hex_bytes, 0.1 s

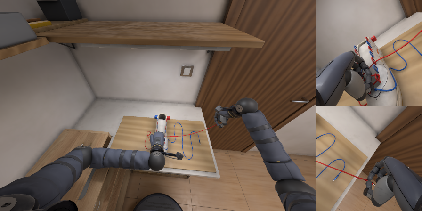R 357 531 368, -1 97 -25, 0 25 97, 0, tips 18 37 106, 19 53 107, 6 45 63, -10 43 56, -22 42 51. L 14 618 315, 3 94 34, 0 34 -94, 0, tips 16 -37 106, 20 -49 108, 6 -45 63, -10 -41 57, -22 -41 52. Base. Camera 1560, 0 70 71, 100 0 0

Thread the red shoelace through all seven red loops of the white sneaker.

800800800800800800FFF8008008008008008008008008008008008008008008008007F57FD800800800FFF8008008008008008008008008008057EA7F6800800800800800800
